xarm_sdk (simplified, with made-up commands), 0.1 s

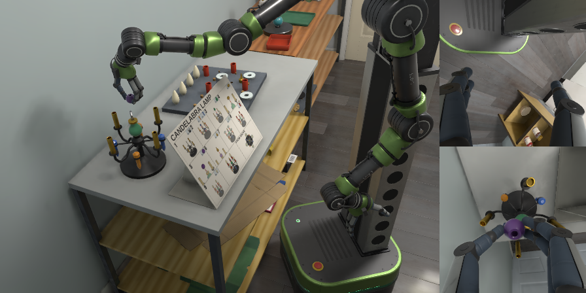R 805 -180 1058, 1 -2 -100, -78 63 -2, 28, tips 0 -22 145, 12 23 147, -12 23 147. L 20 222 611, -39 0 -92, -92 0 39, 126, tips 0 75 145, 12 -74 147, -12 -74 147. Base. Camera 655 1126 1810, -9 -78 -62, -98 18 -7
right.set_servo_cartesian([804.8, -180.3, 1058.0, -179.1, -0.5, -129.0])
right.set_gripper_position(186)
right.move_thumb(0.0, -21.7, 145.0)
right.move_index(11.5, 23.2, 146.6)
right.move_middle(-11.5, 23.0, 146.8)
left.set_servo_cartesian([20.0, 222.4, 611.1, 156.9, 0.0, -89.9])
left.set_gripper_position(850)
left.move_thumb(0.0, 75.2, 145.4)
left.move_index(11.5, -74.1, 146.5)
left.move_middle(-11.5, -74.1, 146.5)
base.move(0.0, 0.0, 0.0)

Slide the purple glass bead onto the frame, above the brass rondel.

right.set_servo_cartesian([811.0, -138.1, 1064.1, -179.0, -0.1, -123.5])
right.set_gripper_position(88)
right.move_thumb(0.0, -12.7, 143.0)
right.move_index(11.5, 15.9, 144.9)
right.move_middle(-11.5, 14.0, 144.8)
left.set_servo_cartesian([20.0, 222.6, 611.1, 157.0, 0.0, -89.9])
base.move(0.1, 0.1, 0.0)
